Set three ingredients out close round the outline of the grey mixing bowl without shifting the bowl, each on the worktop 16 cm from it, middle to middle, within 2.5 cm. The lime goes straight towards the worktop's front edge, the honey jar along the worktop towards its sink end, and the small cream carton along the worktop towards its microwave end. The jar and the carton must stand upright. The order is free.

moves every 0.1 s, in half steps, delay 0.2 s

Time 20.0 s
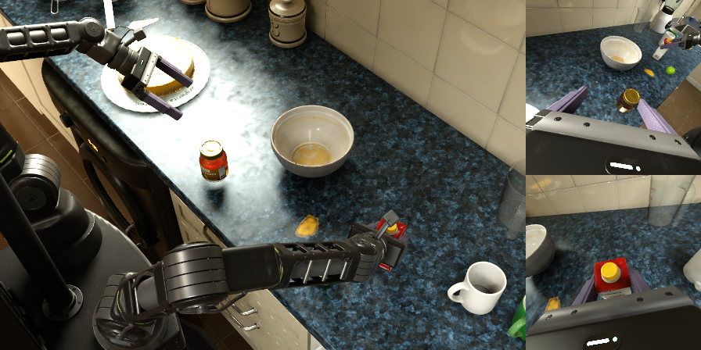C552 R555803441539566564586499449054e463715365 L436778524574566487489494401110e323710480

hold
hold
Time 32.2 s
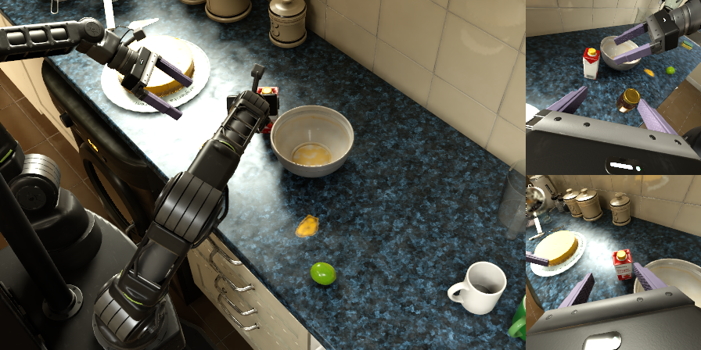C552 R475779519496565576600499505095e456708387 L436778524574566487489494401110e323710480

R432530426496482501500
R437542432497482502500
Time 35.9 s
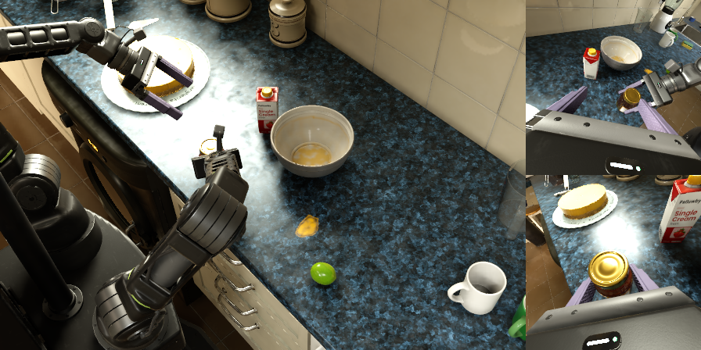C552 R449811507480568571596500528069e465713391 L436778524574566487489494401110e323710479

R500470497
hold
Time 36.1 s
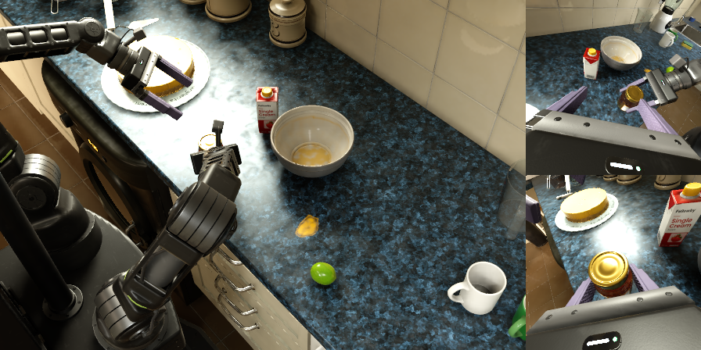C552 R449806507480568571596500527069e461711389 L436778524574566487489494401110e323710479

hold
R500496497
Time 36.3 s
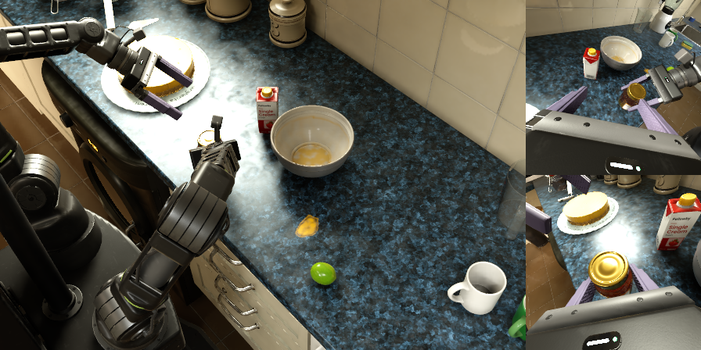C552 R449804507480568571596500528069e460710389 L436778524574566487489494401110e323710480

hold
R501494494
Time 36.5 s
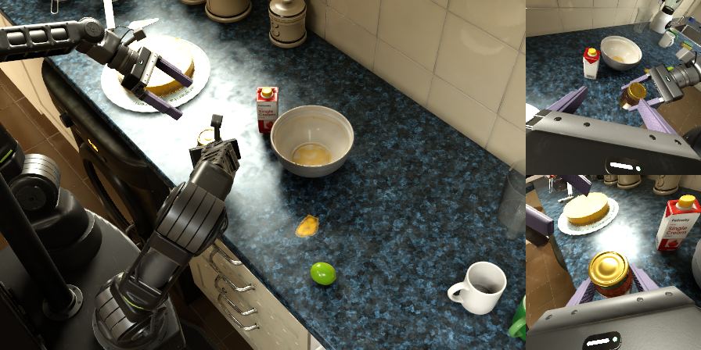C552 R449804507480568571596500528069e460710389 L436778524574566487489494401110e323710480

R508494487500502500500
R521494475500506500500
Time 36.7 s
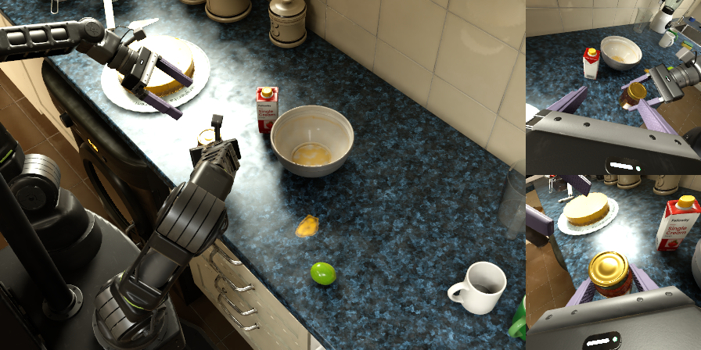C552 R450804507480568571596500528069e460710389 L436778524574566487489494401110e323710480

R540492459500512500500
R556490445500516500500
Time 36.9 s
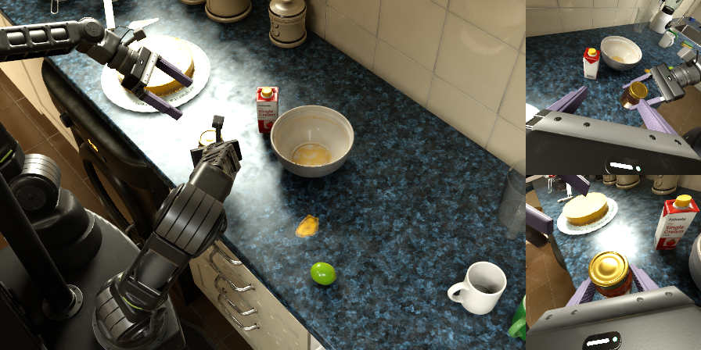C552 R452804504481568571597500525069e459709386 L436778524574566487489494401110e323710479

R569488435500518500500
R577488430500518500500
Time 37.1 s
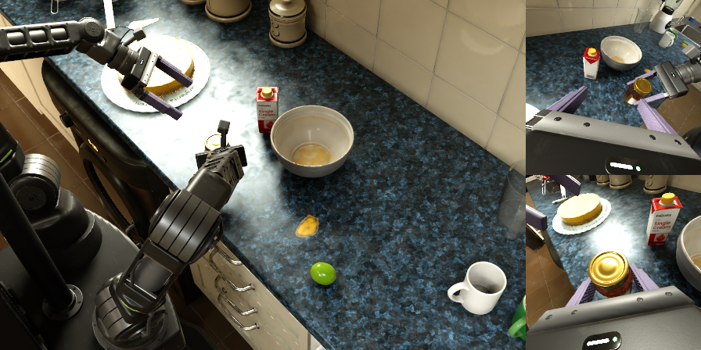C552 R458803499486568572598500519069e456708381 L436778524574566487489494401110e323710479

R583488430500520500500
R587488435500522500500
